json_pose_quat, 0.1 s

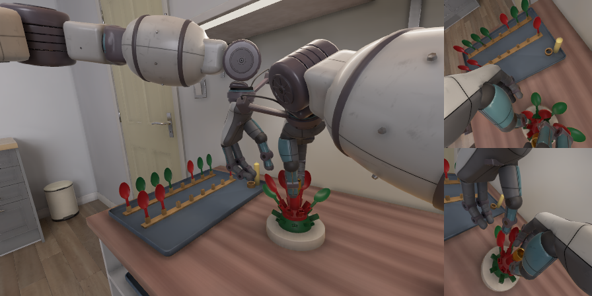R 783 58 125, 0 0 -100, 93 37 0, 38, tips 21 29 154, 33 87 154, 9 87 155. L 775 149 147, 8 -52 -85, 11 -85 52, 38, tips 21 -29 153, 34 -87 154, 10 -87 154. Base. Camera 348 -147 323, 70 68 -23, 68 -73 -7
{"right": {"position": [0.783, 0.058, 0.125], "rotation": [0.000, -0.562, -0.827, -0.001], "gripper": 0.038, "thumb": [0.021, 0.029, 0.154], "index": [0.033, 0.087, 0.154], "middle": [0.009, 0.087, 0.155]}, "left": {"position": [0.775, 0.149, 0.147], "rotation": [0.270, 0.960, 0.064, 0.024], "gripper": 0.038, "thumb": [0.021, -0.029, 0.153], "index": [0.034, -0.087, 0.154], "middle": [0.010, -0.087, 0.154]}, "base": [0.000, 0.000, 0.000]}

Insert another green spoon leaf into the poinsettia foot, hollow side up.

{"right": {"index": [0.033, 0.086, 0.154]}, "left": {"position": [0.769, 0.184, 0.167], "rotation": [0.239, 0.969, 0.060, 0.020], "thumb": [0.022, -0.028, 0.153], "middle": [0.009, -0.087, 0.154]}}
